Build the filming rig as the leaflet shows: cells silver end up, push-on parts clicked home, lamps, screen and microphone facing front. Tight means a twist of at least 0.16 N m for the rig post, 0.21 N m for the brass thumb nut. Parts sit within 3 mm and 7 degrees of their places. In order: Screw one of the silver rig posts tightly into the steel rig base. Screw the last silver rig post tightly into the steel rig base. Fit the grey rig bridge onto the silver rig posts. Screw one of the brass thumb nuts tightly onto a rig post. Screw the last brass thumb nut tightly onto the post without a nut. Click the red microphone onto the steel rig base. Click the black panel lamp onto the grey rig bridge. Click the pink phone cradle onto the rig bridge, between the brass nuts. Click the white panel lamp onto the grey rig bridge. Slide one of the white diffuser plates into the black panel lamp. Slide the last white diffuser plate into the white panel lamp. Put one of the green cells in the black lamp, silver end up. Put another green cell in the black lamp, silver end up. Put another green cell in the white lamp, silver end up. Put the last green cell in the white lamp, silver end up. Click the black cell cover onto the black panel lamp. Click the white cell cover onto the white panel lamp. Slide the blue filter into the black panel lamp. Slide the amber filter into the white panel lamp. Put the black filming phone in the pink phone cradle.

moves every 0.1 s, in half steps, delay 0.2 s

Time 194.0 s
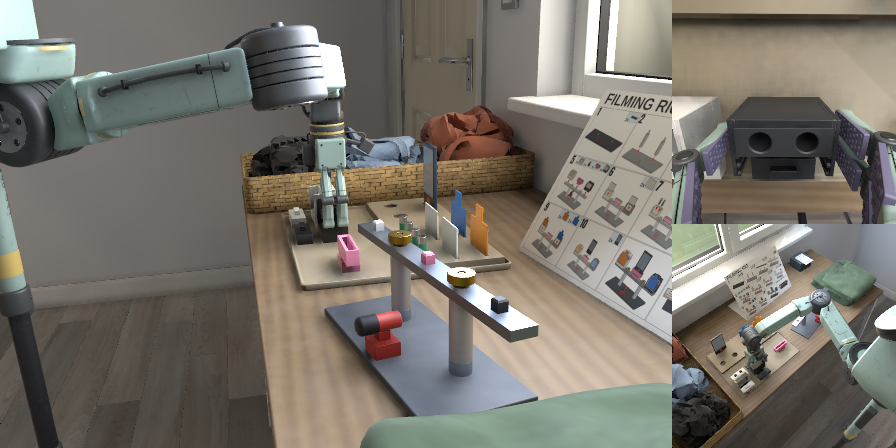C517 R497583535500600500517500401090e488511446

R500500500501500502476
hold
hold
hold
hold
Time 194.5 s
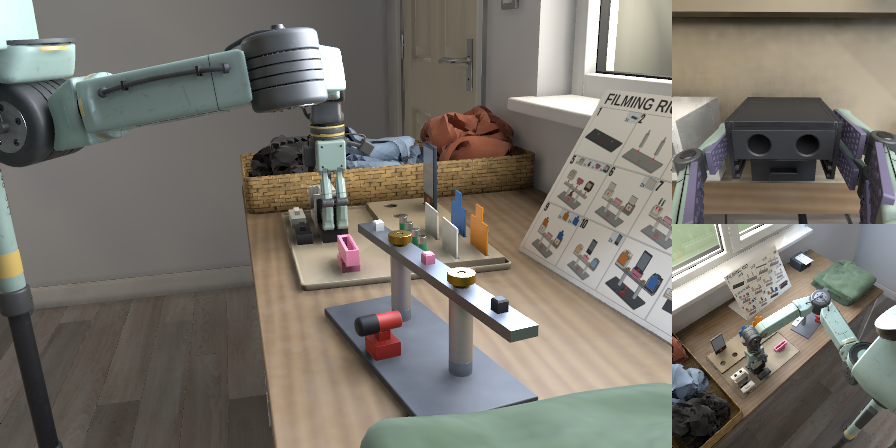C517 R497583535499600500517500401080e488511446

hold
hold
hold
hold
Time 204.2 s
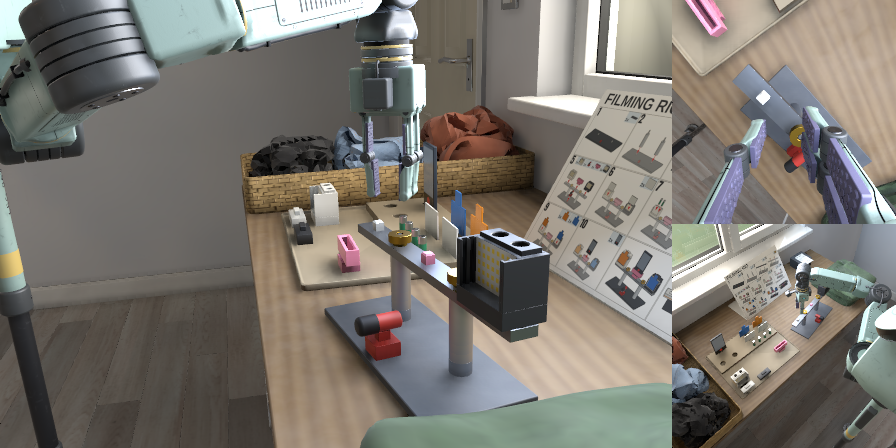C517 R517551458500600499596499473034e453502393

R463544605501460502500
R465556601501462502500
R469572593501464502500
R474578578503470501500e542548534
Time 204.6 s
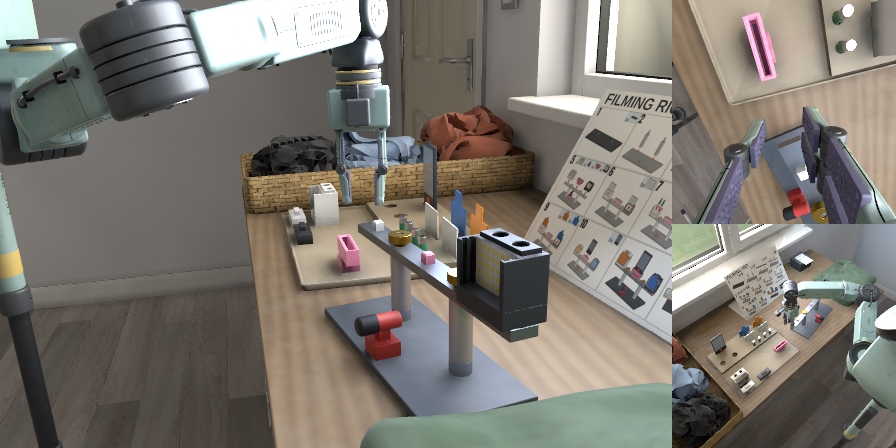C517 R509559478500600499600500499034e464506401

R479572558503478501500
R486554536502486499500
R494530516
hold
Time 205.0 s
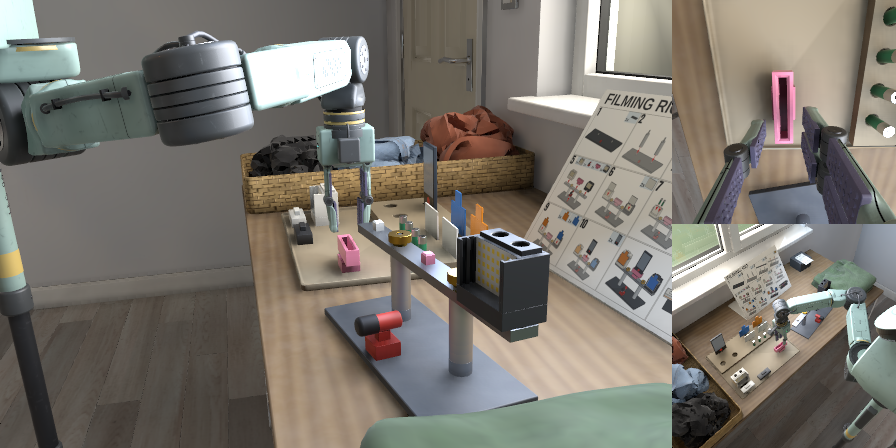C517 R505574491500600500599500516034e471514408

hold
R500500500
R500516500
R502530499
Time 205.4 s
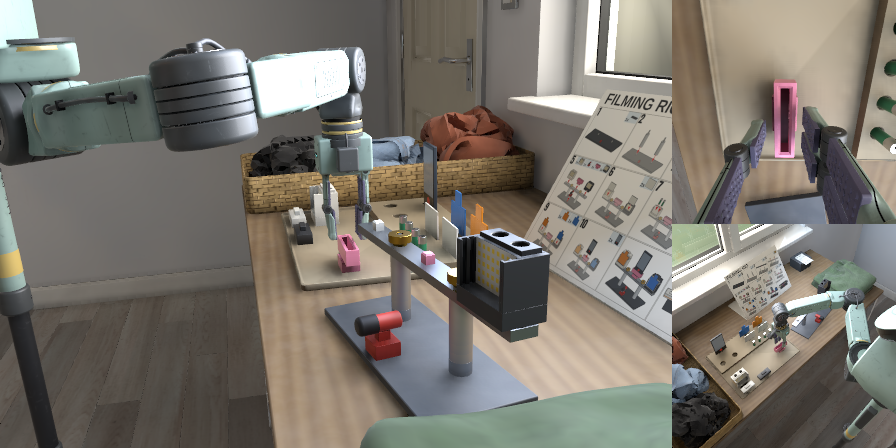C517 R505576492500600500599500517034e471515408

R502536499
R501532502
R501520502
R500508500
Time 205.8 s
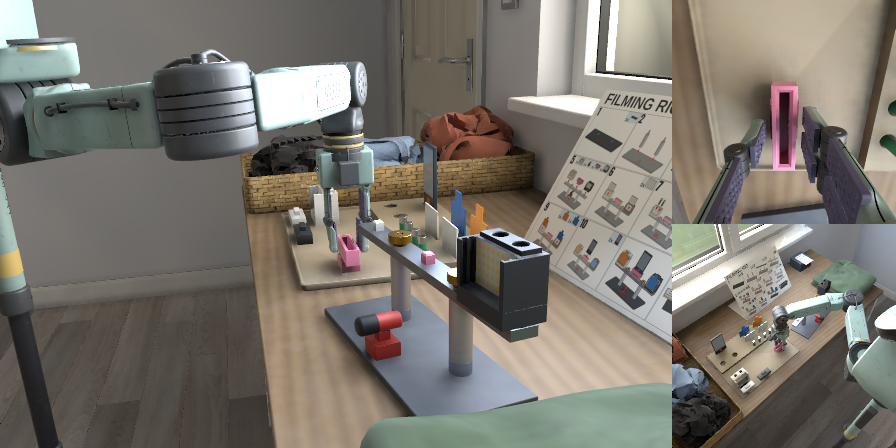C517 R505582492500600500599500517034e472518408

hold
hold
R500498500500500500476
hold
R500500500
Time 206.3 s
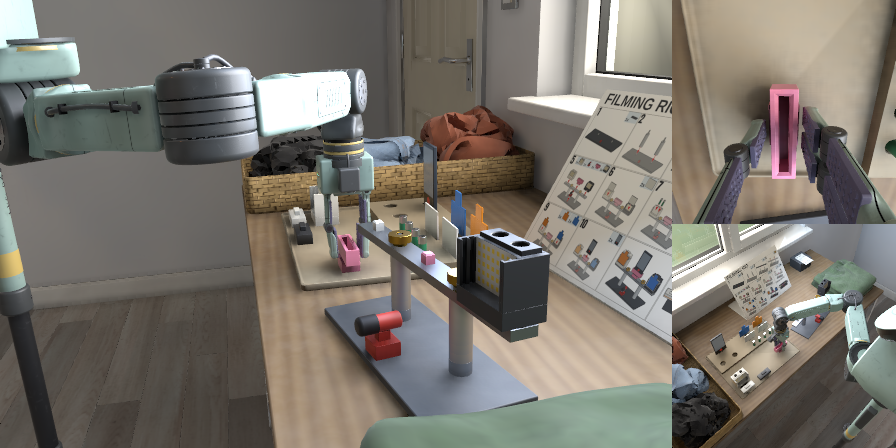C517 R505583492500600500599500517032e472519408

hold
hold
hold
hold
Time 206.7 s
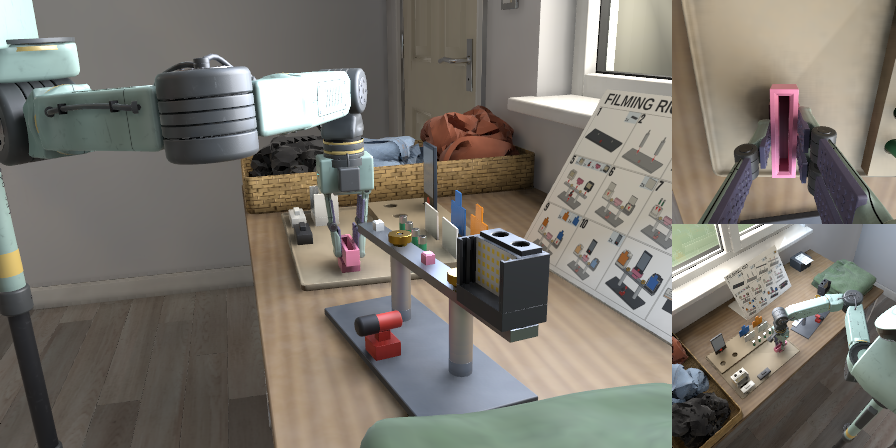C517 R505583492500600500599500517021e472519408

hold
hold
hold
R500484500
R501462497
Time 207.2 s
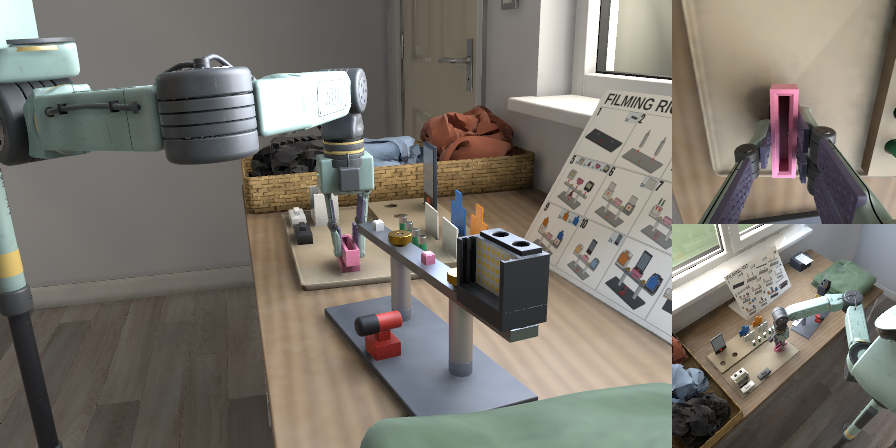C517 R505583492500600500599500517021e472519408

R504430485
R510406472500498500500
R513392462501496502500
R516390453498496501500
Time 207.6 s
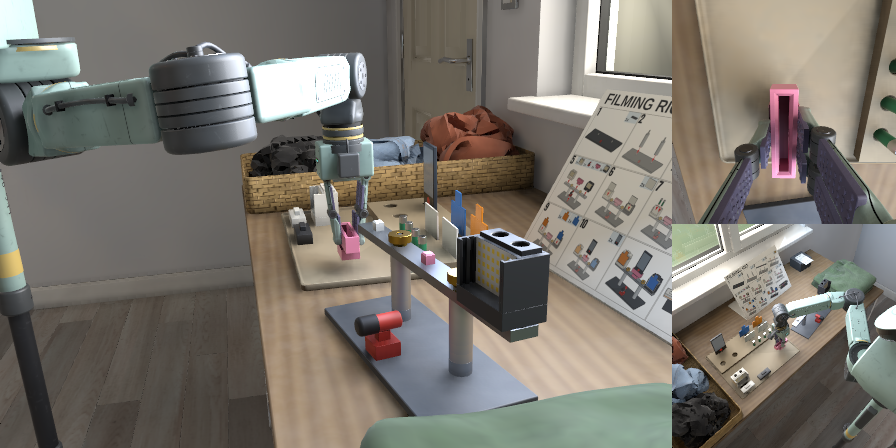C517 R506569489501600500598499518021e469512406

R519400443498496501500
R524420433500494500500
R530446409500492500500e456472467
R535474391498492501500e448474463
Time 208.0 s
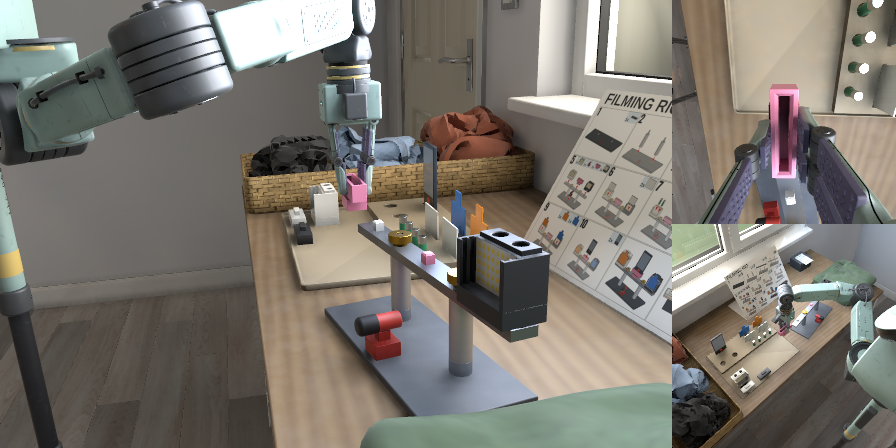C517 R509550479500600500598500520021e463503401

R540488381498492501500e449490460
R542496380500490500500e459508465
R540500381499490498500e468516471
R539502384497492499500e469498480
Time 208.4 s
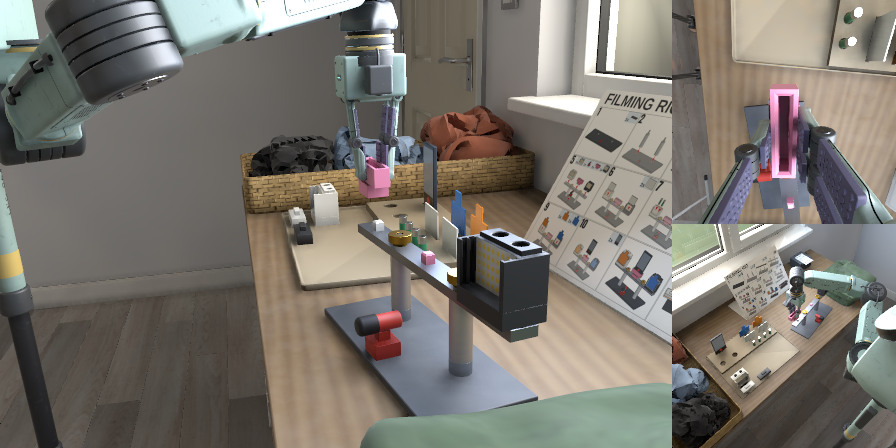C517 R518544452499600501596500528021e452501393

R539508384497492499500e468482485
R537514390499492498500
R527528419499494498500
R516538453499496498500
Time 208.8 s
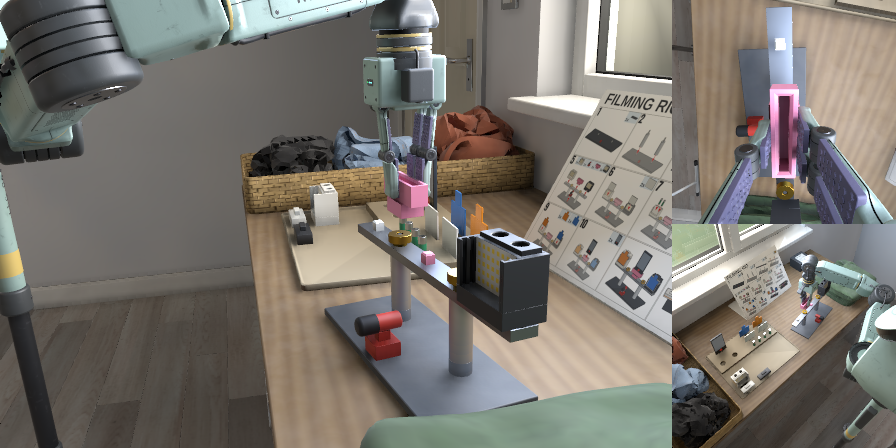C517 R526545430499600500594500533021e446501389

R508526483
R503510493
hold
hold
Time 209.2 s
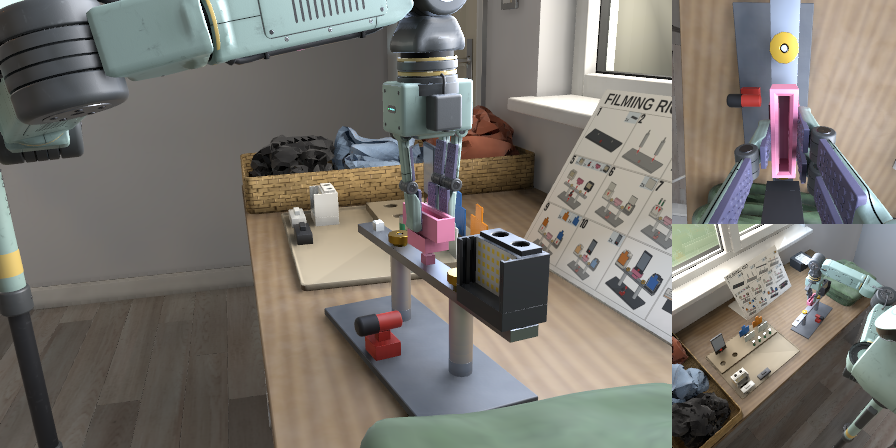C517 R529551421500600500593500536021e446504388

hold
R501504502
R501508502
R501510502
R500510500
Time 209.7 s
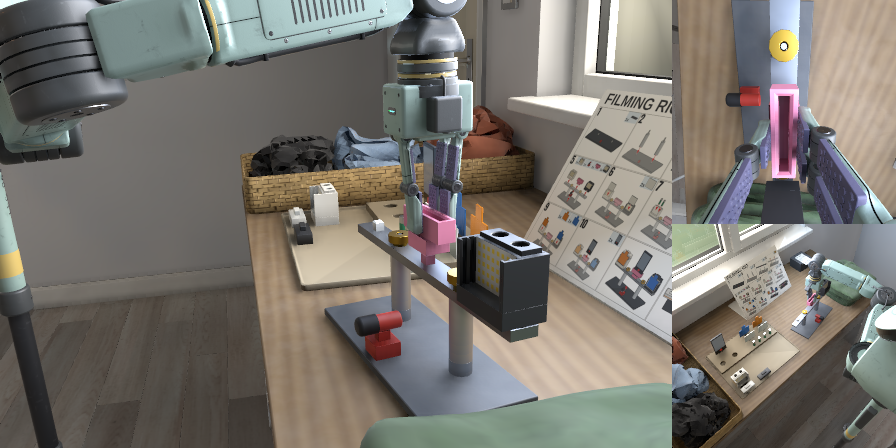C517 R529552421500600500594500535021e446504388

R500510500
R500510500
R500512500
R500510500
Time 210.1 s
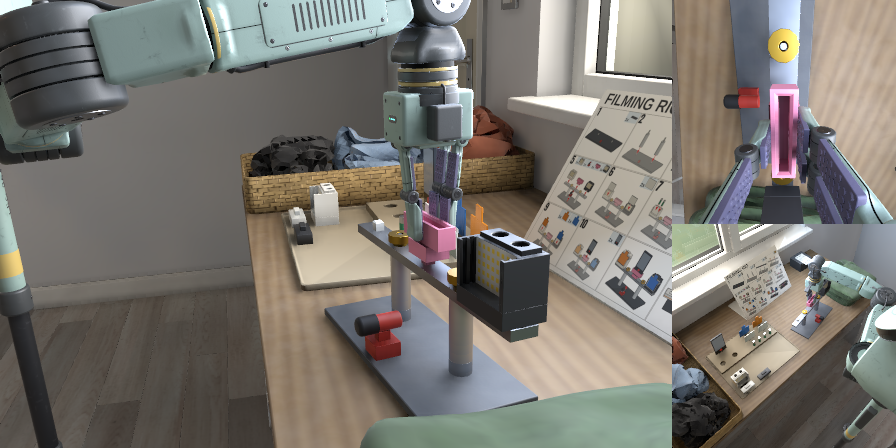C517 R529554421500600500594500535021e446505387

R500508500
hold
hold
R500510500
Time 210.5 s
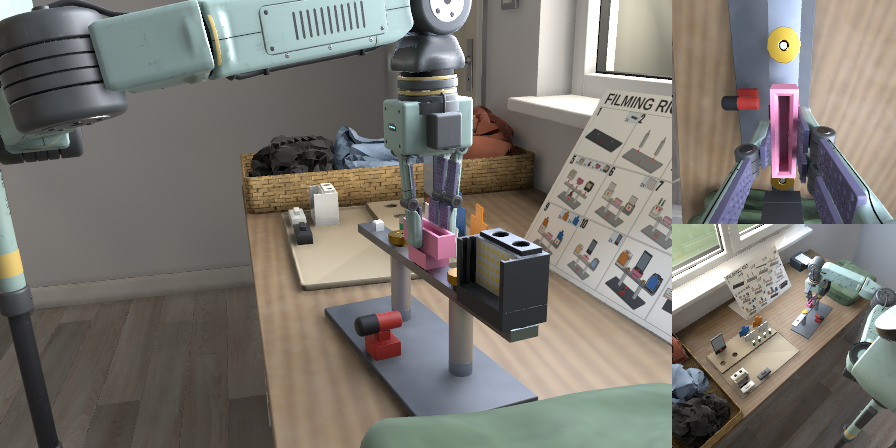C517 R529555421500600500594500535021e446506387

R500516500
R500524500
R500528500
R501528502
R501526502
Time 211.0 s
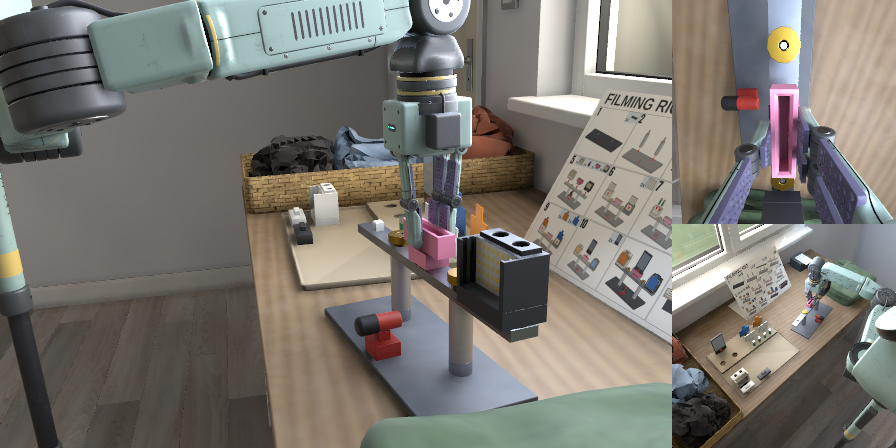C517 R529556421501600500594499535021e446506387

R501512502
R501498502
R501496502
hold
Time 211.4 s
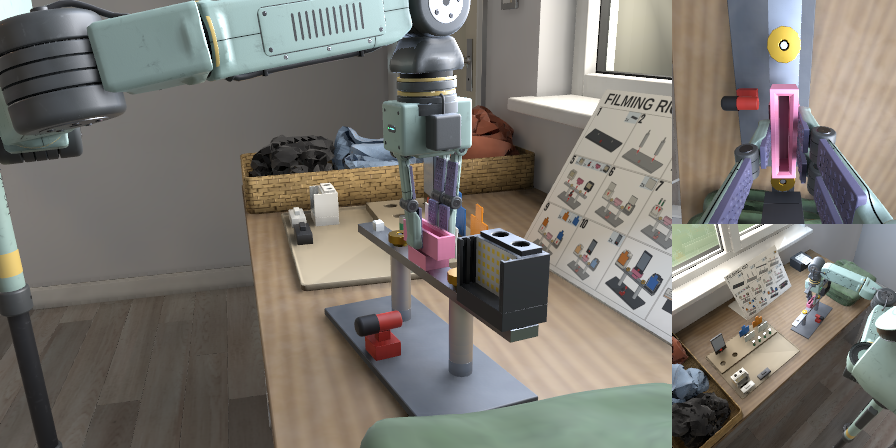C517 R529556421500600500594500535021e445506387

hold
R500500500500500500500
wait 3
R500498500500500500540
R501496502500500500540
R501494502501500502540
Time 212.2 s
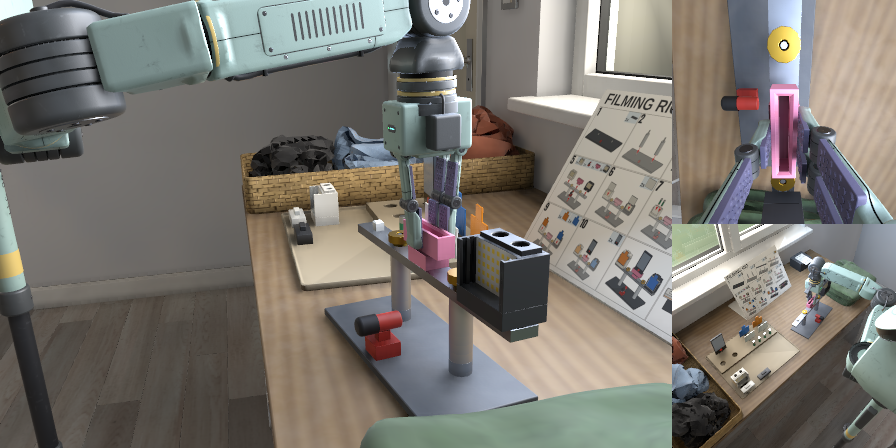C517 R529556421501600500594499535021e445506387

R500498500499500503540
R500500500498500501540
R500500500500500500540
R500500500500500500540
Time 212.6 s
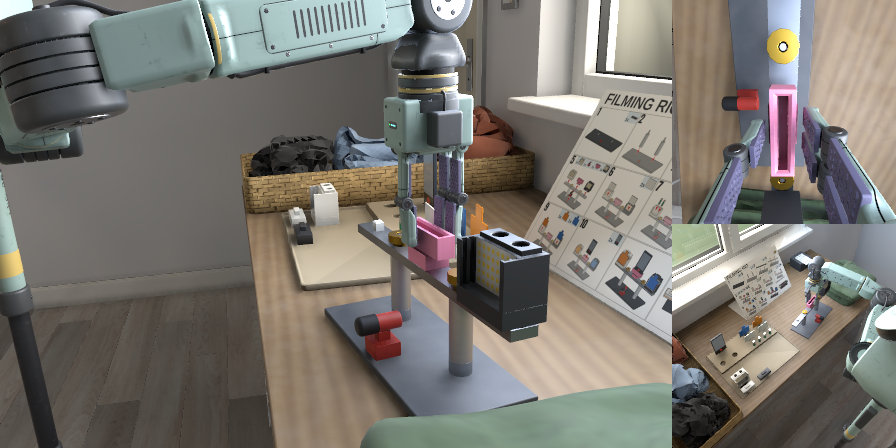C517 R529555421500600500594500535044e446506387

R501500497500500500533
hold
R500500500
hold
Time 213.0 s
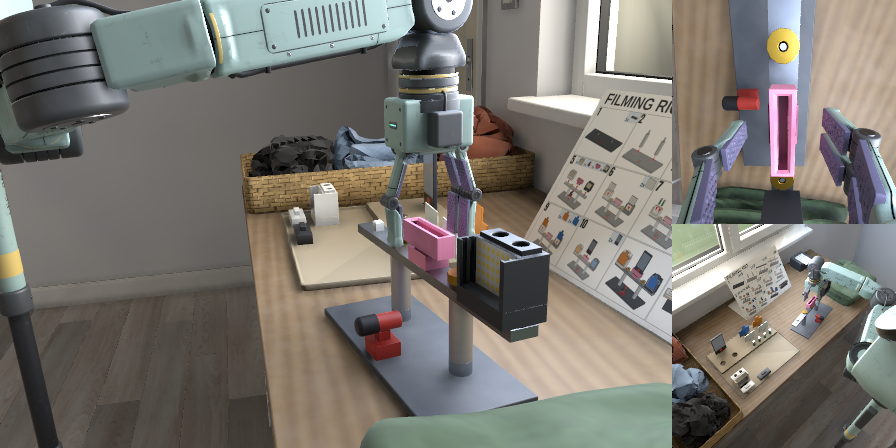C517 R529555421500600500593500536080e446506387

hold
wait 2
R500492500
R498472501
R496460515500506500500
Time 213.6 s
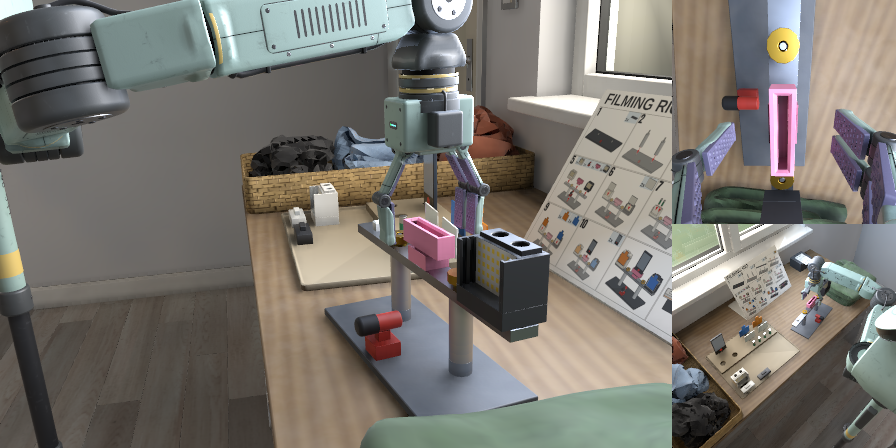C517 R529554421500600500593500535090e446505387

R488466549500518500500
R480482581500528500500
R475498602500536500500
R471508614500540500500
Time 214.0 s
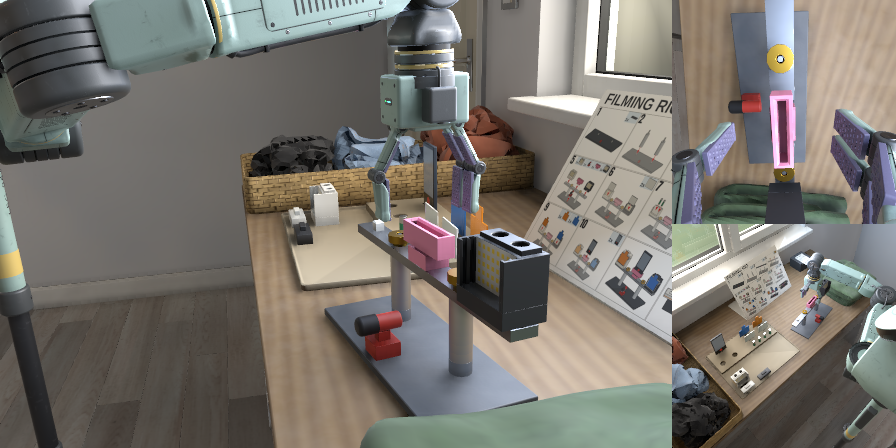C517 R527548428500600500596500527090e447501389

R467514619500542500500
R471516617500542500500
R470518620503544501500
R470516620503544501500
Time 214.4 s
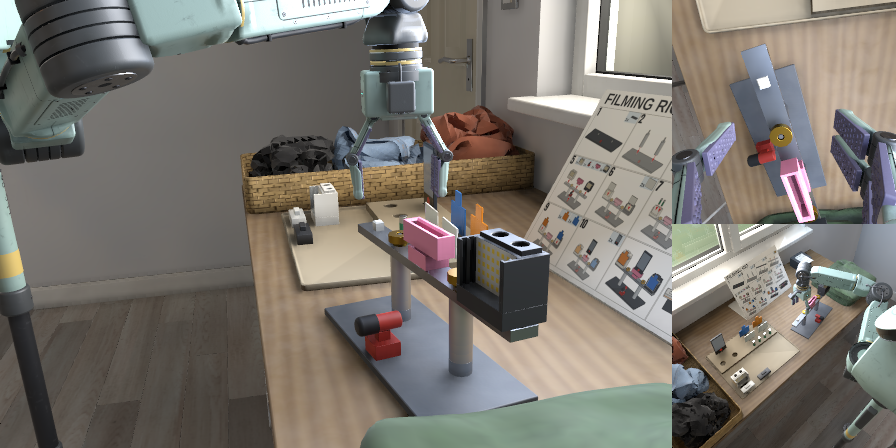C517 R521550452500600499600500498090e453497395

R471514617503542501500
R469516618500542500500e553496556
R471516617500542500500e558516557
R471516617503542501500
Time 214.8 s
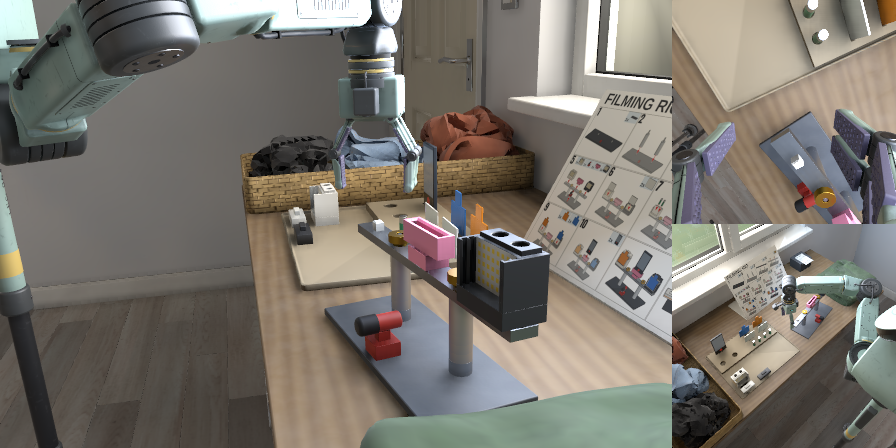C517 R514553478500600500594500466090e464494406

R469514618503542501500
R469514618502542499500e550500580
R469514618500544500500e554520587
R472516616500542500500e547516591
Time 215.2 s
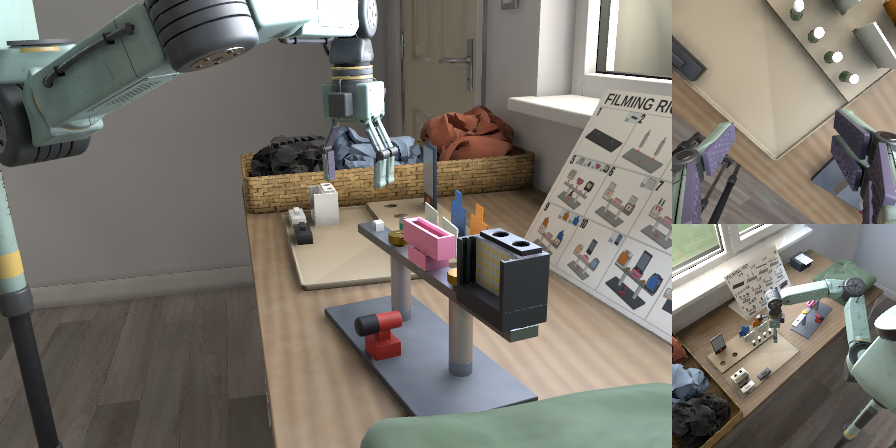C517 R508557503500600500579500439090e475494422

R472516616502542499500
R469516618502542499500
R469516615502542499500
R471516617502542499500
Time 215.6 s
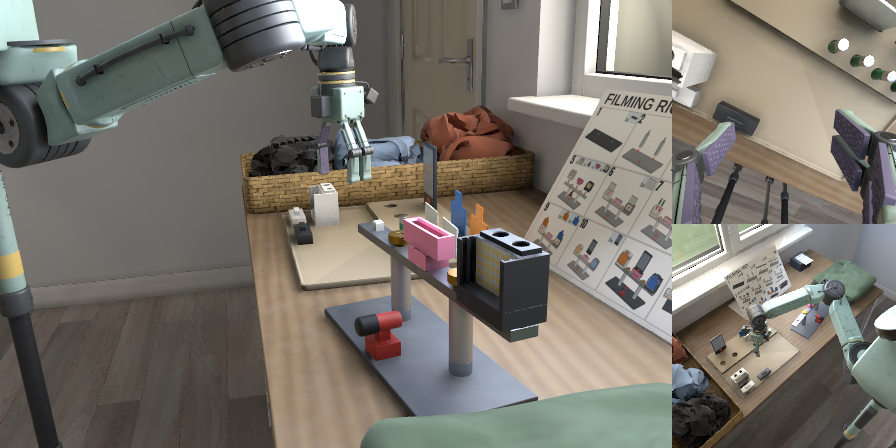C517 R501560529500600499556499417090e484496444

R473520613502540499500
R474526605502538499500
R481532578502528499500
R488528547502516499500
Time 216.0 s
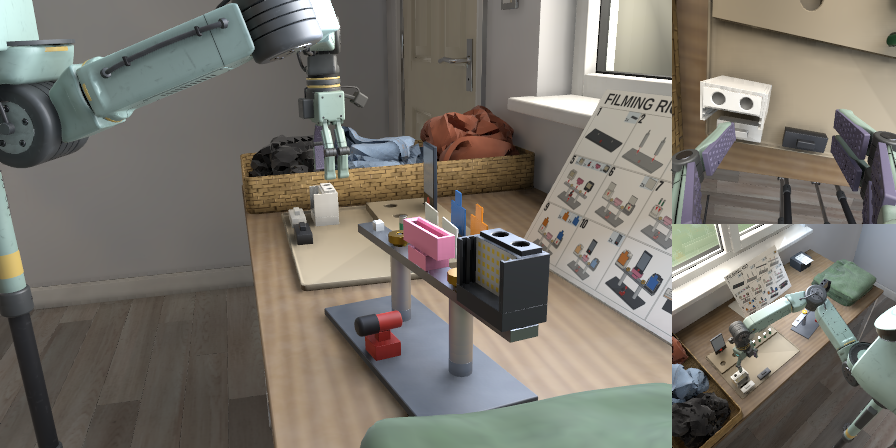C517 R495564554500600499528499404090e486496467

R495518521503508501500
hold
hold
hold
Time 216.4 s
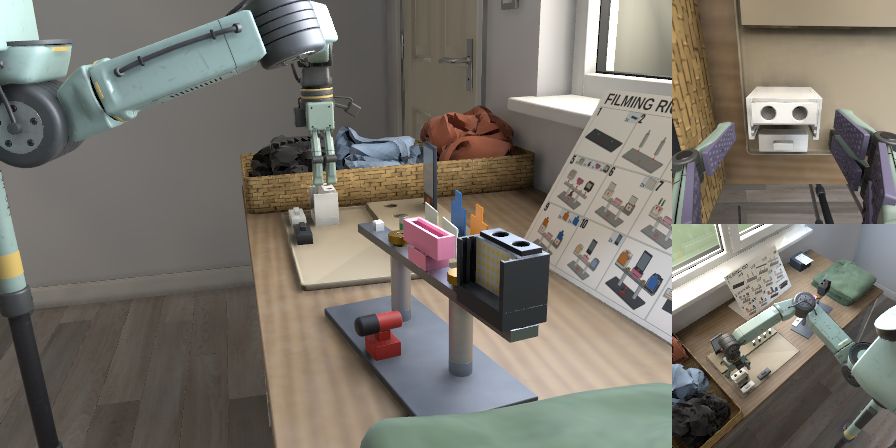C517 R492569563500600500517500401090e487498473

R502516499
R503532501
R503546501
R500550500
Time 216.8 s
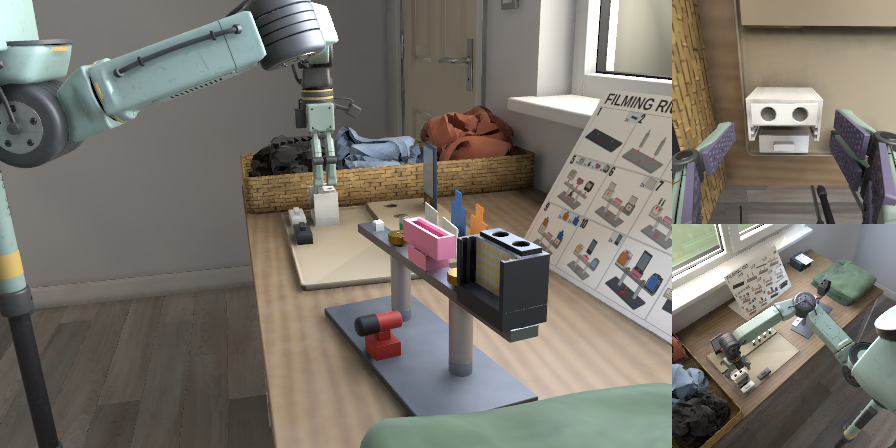C517 R493572562500600500517500401090e487500473

R499546498
R500538500
R500520500
hold
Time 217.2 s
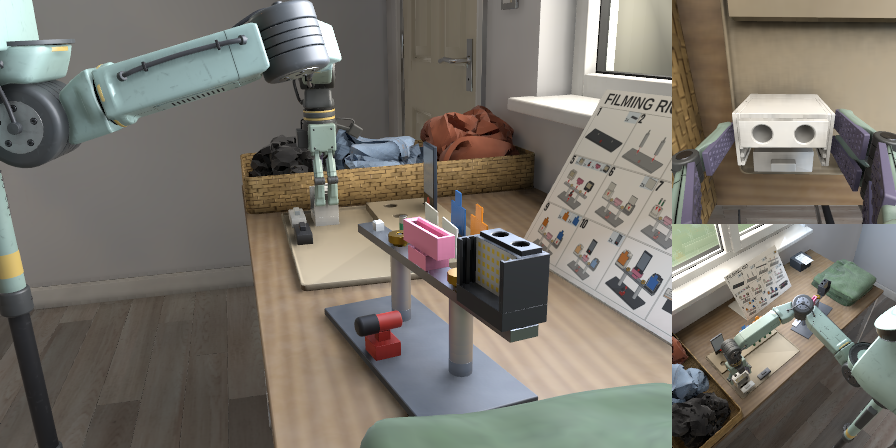C517 R493582562500600500517500401090e488504473

hold
R500498500499500498476
hold
hold
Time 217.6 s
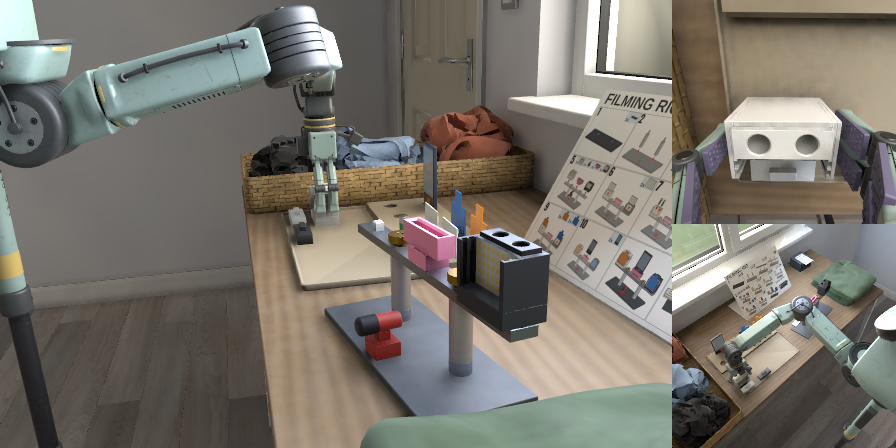C517 R493583562500600500517500401090e488505474

hold
hold
hold
hold
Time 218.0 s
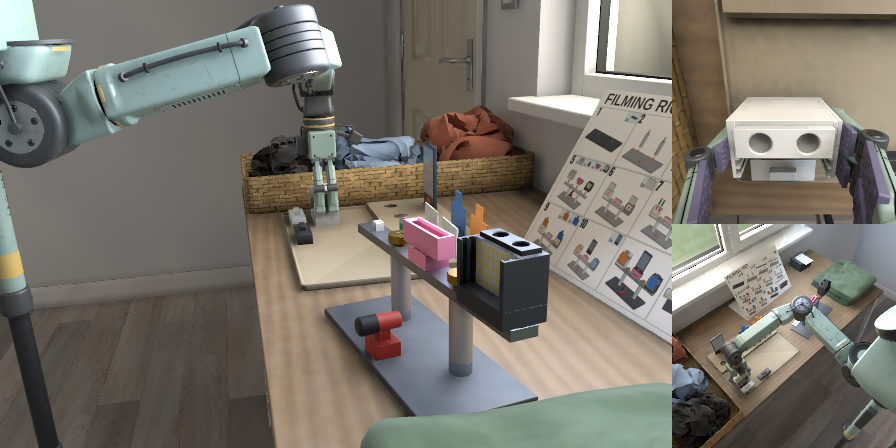C517 R493583562500600500517500401078e488504474

hold
hold
hold
R500486500
R501468497
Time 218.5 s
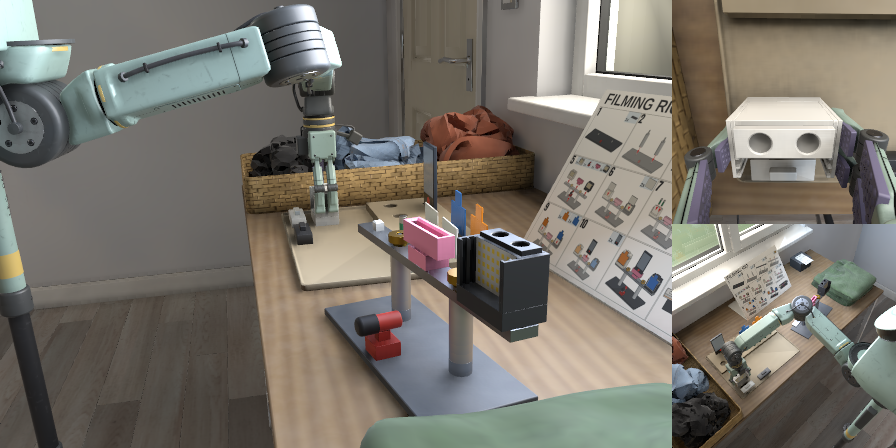C517 R493583562500600500517500401077e488504474

R506450477
R511442449500498500500
R518446420501496502500
R522454400501494502500
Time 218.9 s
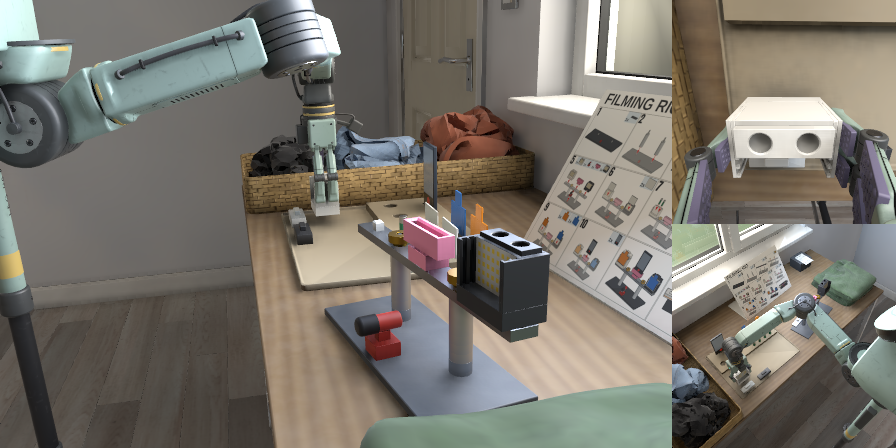C517 R494574557501600500518500402077e487499468

R524460387498494501500
R524462387498494501500e478482396
R523464385498494501500e480512393
R524466387498494501500e477524395
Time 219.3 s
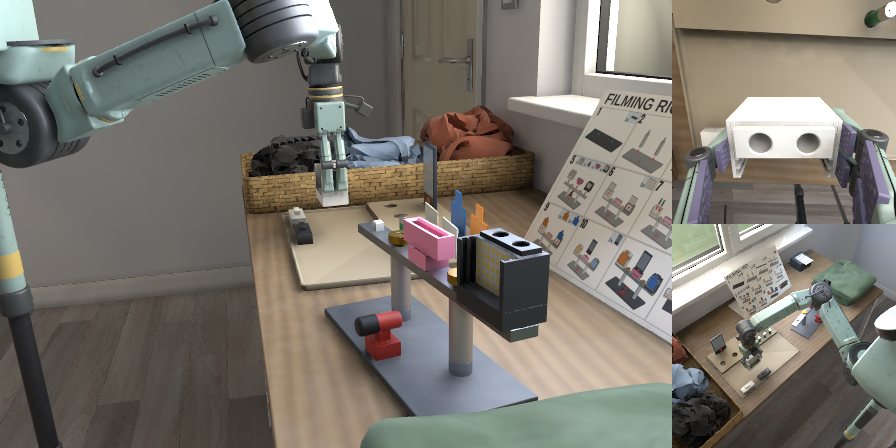C517 R499564534500600501522500402077e484494445

R525466384498494501500e466510400
R525464384498494501500e457500406
R524464387498494501500
R526466388498494501500
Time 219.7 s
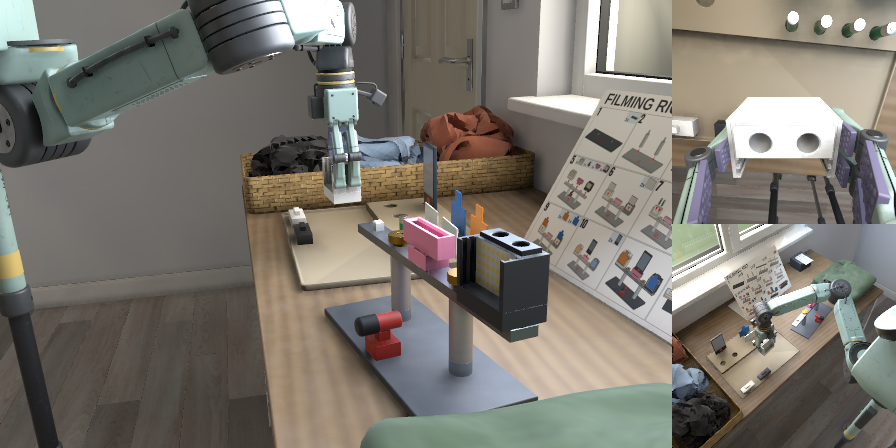C517 R505556507500600501527500404077e477496423

R526466385499494498500
R525464384499496498500
R523466388498496501500
R524468387498494501500
